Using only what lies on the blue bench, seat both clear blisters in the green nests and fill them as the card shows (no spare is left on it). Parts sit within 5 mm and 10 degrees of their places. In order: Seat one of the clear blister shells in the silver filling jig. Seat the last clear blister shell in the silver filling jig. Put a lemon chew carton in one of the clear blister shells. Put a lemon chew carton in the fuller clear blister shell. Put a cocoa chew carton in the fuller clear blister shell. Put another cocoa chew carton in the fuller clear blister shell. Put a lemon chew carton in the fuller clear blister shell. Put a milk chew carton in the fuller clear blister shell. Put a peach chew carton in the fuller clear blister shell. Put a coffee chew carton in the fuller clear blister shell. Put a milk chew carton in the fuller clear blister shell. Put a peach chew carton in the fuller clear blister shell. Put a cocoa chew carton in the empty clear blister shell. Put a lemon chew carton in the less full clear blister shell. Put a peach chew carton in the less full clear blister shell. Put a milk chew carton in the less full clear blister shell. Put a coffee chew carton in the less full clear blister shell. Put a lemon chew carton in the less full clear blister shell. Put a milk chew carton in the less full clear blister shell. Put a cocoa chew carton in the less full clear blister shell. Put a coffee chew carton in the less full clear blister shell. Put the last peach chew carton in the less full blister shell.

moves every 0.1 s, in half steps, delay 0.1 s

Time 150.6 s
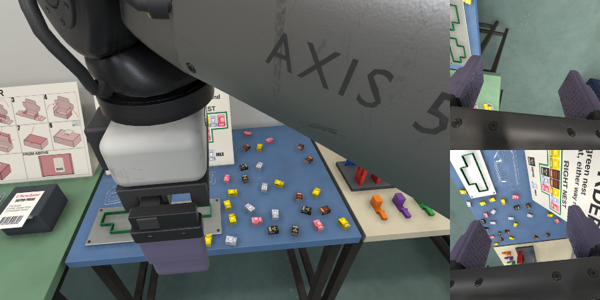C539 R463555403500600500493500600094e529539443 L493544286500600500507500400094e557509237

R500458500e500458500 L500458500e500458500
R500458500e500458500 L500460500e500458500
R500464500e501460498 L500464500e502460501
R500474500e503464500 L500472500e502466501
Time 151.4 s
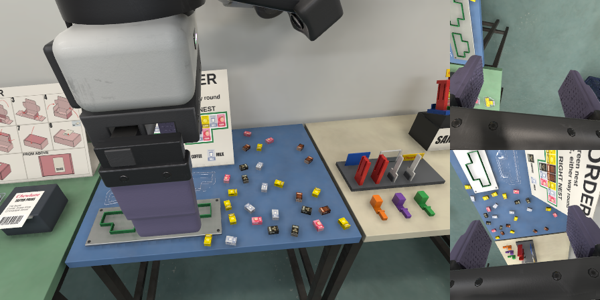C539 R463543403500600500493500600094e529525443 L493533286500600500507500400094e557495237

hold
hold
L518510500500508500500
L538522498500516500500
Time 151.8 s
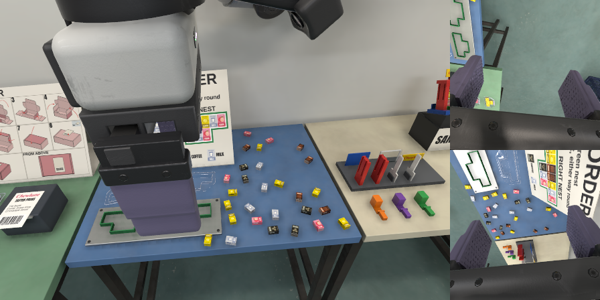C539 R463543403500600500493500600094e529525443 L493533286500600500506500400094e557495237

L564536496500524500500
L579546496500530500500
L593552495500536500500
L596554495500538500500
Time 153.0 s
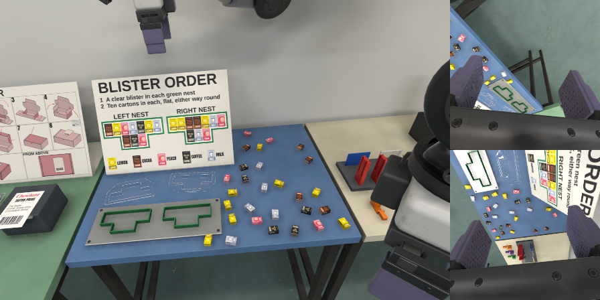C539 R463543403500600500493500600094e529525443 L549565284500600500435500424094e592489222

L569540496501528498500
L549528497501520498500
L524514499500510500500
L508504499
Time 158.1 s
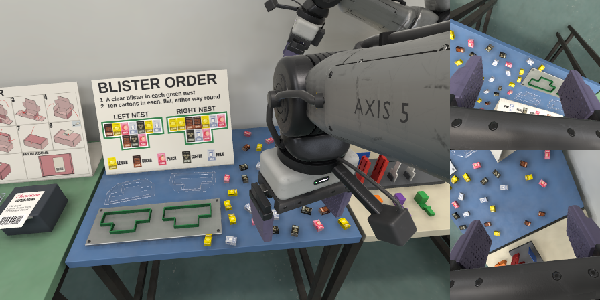C539 R541564420464593510527500596094e635548420 L524573303500600500406500467094e533487234

B521509419
B521511418
B521513416
B521514414
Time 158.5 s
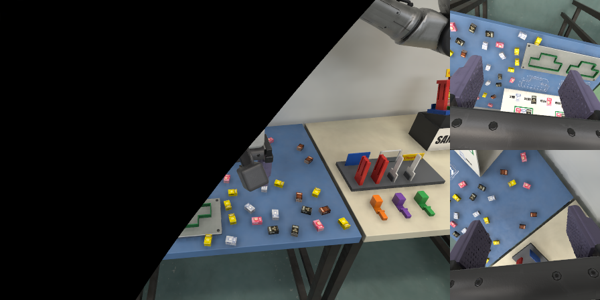C539 R545564433468593519551500586094e636548409 L499573324500600500400500493094e493487252

B520515413
B518517413
B517518415
B516519416
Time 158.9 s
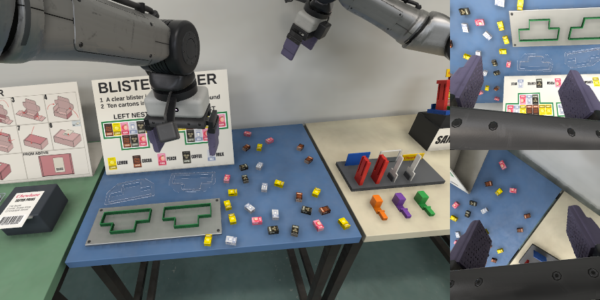C539 R552564440474593527571500570094e634548394 L480573347500600500402500518094e456487279

B515519417
B513519419
B511519421
B509518425
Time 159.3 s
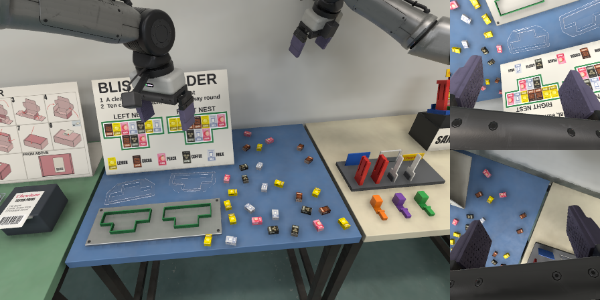C539 R560564443481593532586500550094e628548379 L467573370500600500409500542094e428487311

B507517429
B506516433
B505515437
B503514443
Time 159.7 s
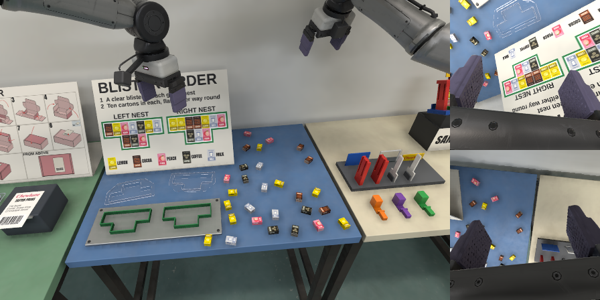C539 R568564442488593535594500533094e621548365 L462573388500600500419500558094e411487341

B502513448
B502511454
B501509460
B501507467
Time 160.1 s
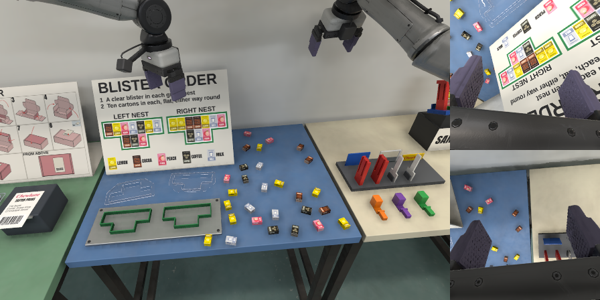C539 R575564439494593537599500516094e615548354 L461573405500600500431500572094e403487364

B501505474
B500504480
B499503487
B500502494
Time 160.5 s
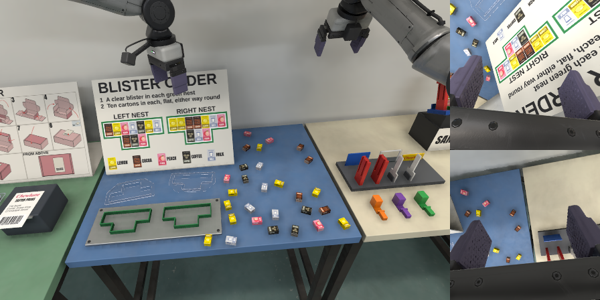C539 R578564437497593538600500507094e611548349 L462573412500600500437500577094e401487376

hold
hold
hold
hold
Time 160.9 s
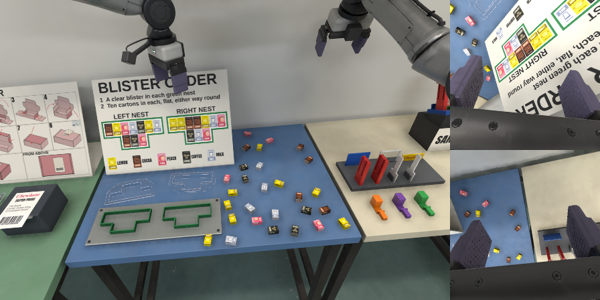C539 R578564436498593537600500506094e610548348 L462573413500600500438500578094e400487378

hold
L498512499500490500491
L497524497500480500500
L495530493500470500500
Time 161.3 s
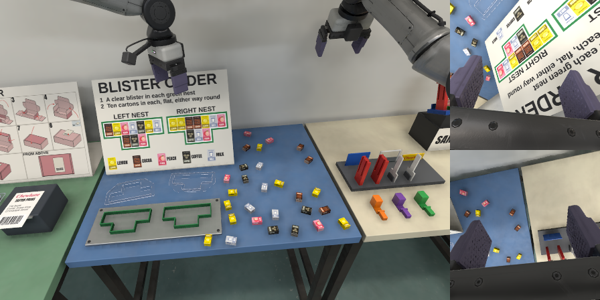C539 R578564436498593537600500506094e610548348 L462574413500600500435500576094e400488378

L491528489500464500500
L486528486500462500500
L483528483500460500500
L481530482500460500500
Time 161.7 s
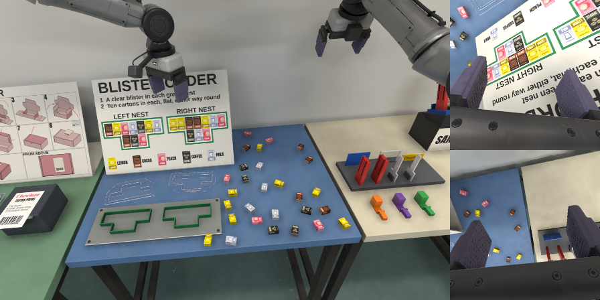C539 R578564436498593537600500506094e610548348 L460580411500600500419500558085e401490376

L481530482500460500500
L483528483500460500500
L483528483500460500500
L483528483500462500500
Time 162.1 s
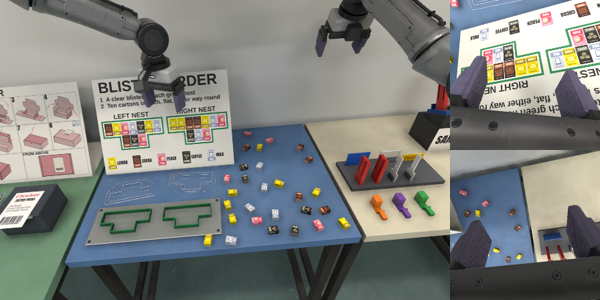C539 R578564436498593537600500506094e610548348 L457586407500600499405500532085e401490374

L483528483500462500500
L483528483500460500500
L483528483500460500500
L481530482500462500500
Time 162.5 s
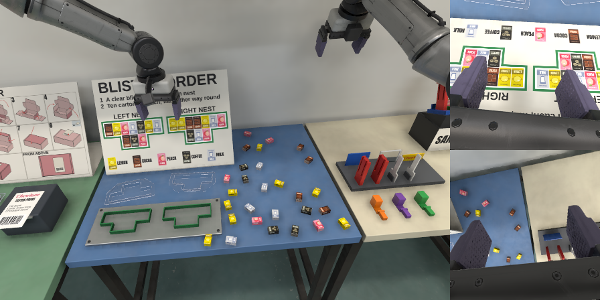C539 R578564436498593537600500506094e610548348 L453592403500600499400500503085e402491371

L481530482500462500500
L483528483500460500500
L483528483500460500500
L484528481500460500500
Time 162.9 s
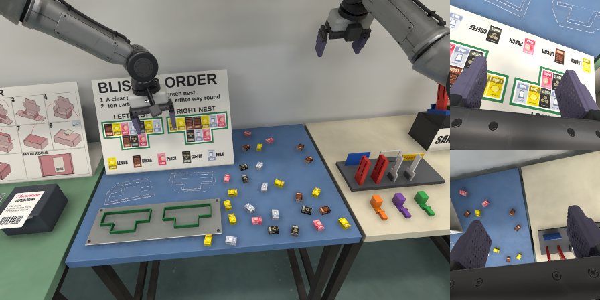C539 R578564436498593537600500506094e610548348 L449599400500600499404500474085e402493369

L483528483502462501500
L482528485502462501500
L481530482500460500500
L481528482500460500500
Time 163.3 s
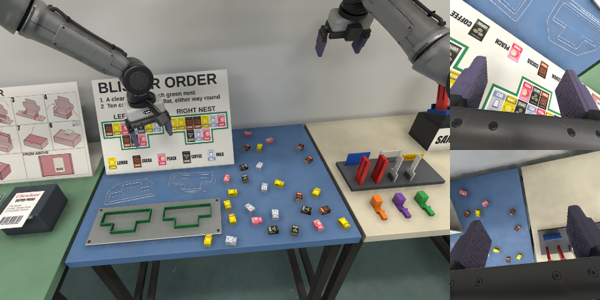C539 R579564436498593537600500506094e610548348 L446605396500600500415500447085e403495366

L484528481500460500500
L483528483500462500500
L483528483500462500500e506512492
L483528483500460500500
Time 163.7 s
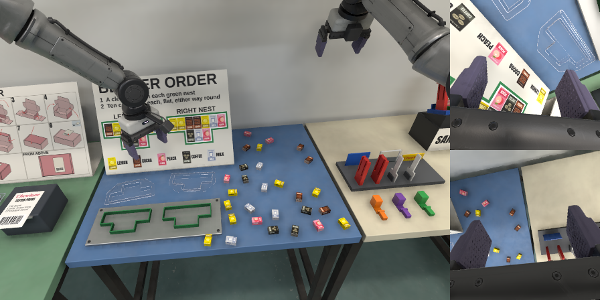C539 R579564436498593537600500506094e610548348 L442611392500600500434500425085e405498363

L483528483500460500500
L481530482500460500500
L481530482500462500500
L483536483500462500500
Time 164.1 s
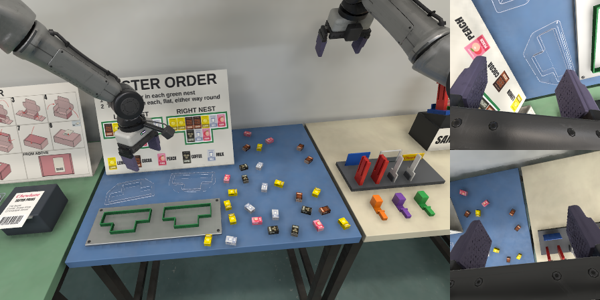C539 R578564436498593537600500506094e610548348 L438617388500600500459500409085e406501361

L484544484500460500500
L486552486500460500500
L486554486502460501500
L486546486502462501500
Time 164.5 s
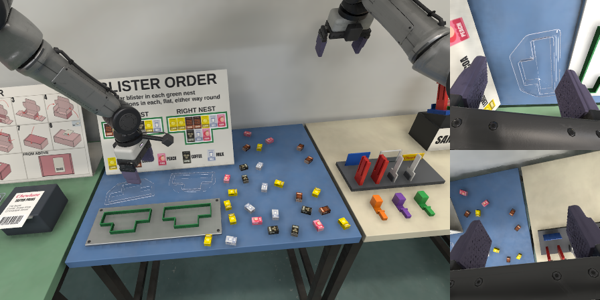C539 R579564436498593537600500506094e610548348 L435626385501600500487500401085e410507357

L487534484500462500500
L489524491500468500500
L494518495500476500500
L497510497500486500500
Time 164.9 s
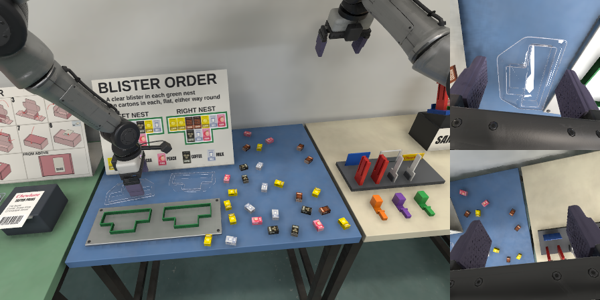C539 R578564436498593537600500506094e610548348 L432634382500600500515500401085e415513354

Le499500504
hold
hold
L497492497500500500506
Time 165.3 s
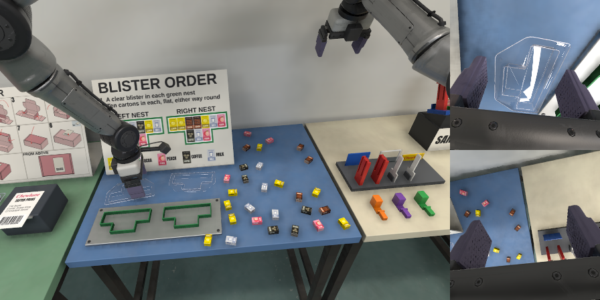C539 R578564436498593537600500506094e610548348 L431636382500600500521500402085e416514354

L490484497
L475488492
L468500491500502500500
L470510493
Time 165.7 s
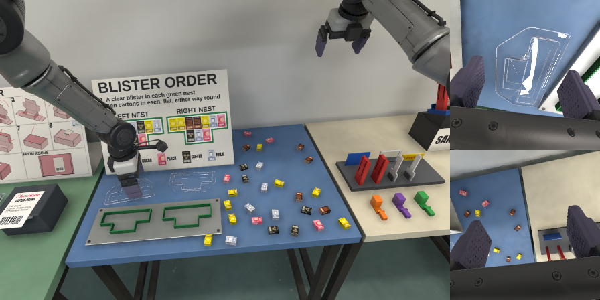C539 R578564436498593537600500506094e610548348 L429634381500600500521500402091e414512354

L479514498
L490510497
hold
hold
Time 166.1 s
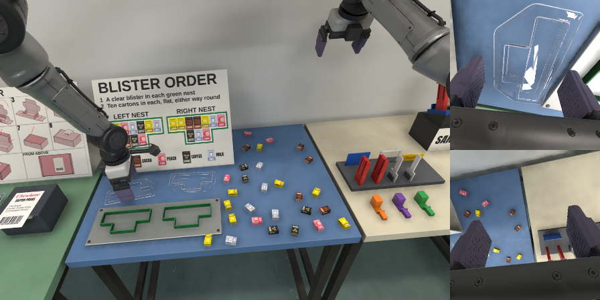C539 R578564436498593537600500506094e610548348 L424636380500600500520500402091e414512355

hold
L500508500
L501516498
L501520498
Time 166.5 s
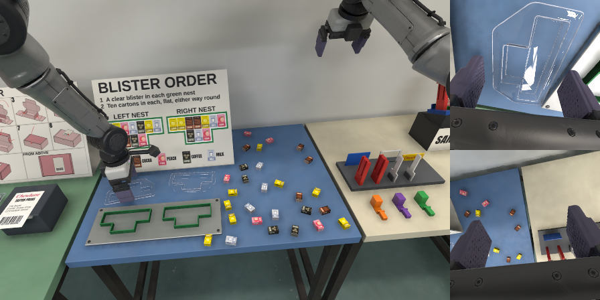C539 R578564436498593537600500506094e610548348 L424637380500600500520500402091e414513355

L501516498
L500510500
hold
hold
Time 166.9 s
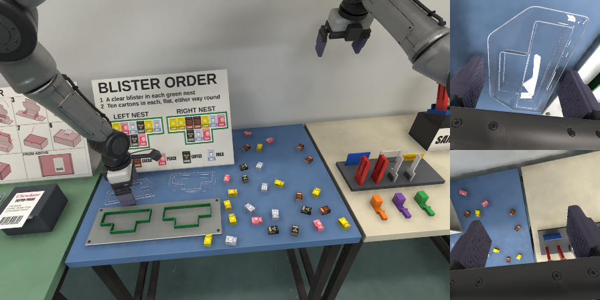C539 R579564436498593537600500506094e610548348 L424640380500600500520500402091e416516356

L500500500500500500485
hold
hold
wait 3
L500496500
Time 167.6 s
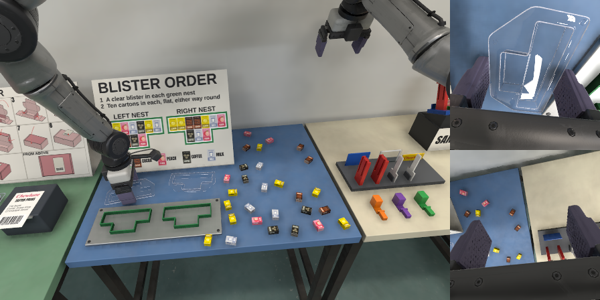C539 R578564436498593537600500506094e610548348 L424640380500600500520500402080e416516356

L500484500500502500500
L498470499500508500496
L498464496500518500500
L501466496500528500500
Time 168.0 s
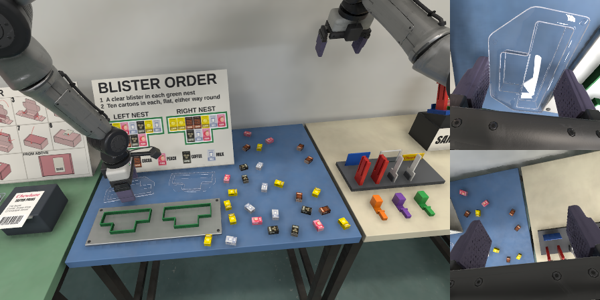C539 R579564436498593537600500506094e610548348 L424637380500600500518500402079e415513355

L502476494500534500500
L502488488500538500500
L503496487500540500500
L503498487500538500500
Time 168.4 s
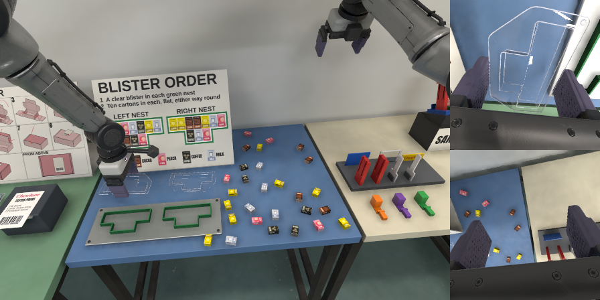C539 R578564436498593537600500506094e610548348 L424631379500600501498501400079e411508355

L502500488500538500500e493494515
L502500488500538500500e494496516
L502500491498540499500e497496510
L503500487498540499500e498498506
